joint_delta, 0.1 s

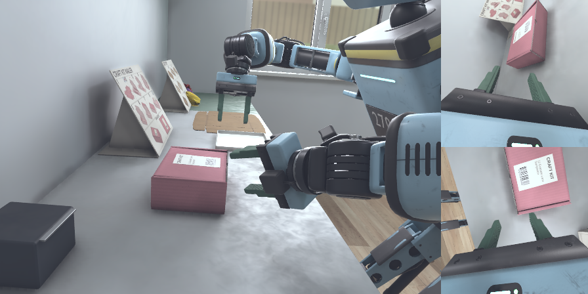R joints 128 55 -93 115 106 -69 -30, 472 -172 165, 4 42 -91, 100 -4 3, 60. L joints 131 79 -127 134 -33 -7 37, 465 196 139, 60 -73 -31, -44 1 -90, 60. Torso joints 366. Base. Camera 530 777 343, -3 -96 -27, -100 1 6

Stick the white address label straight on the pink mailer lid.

R519571511531532464466499 L502500498500501500499500 B500500500
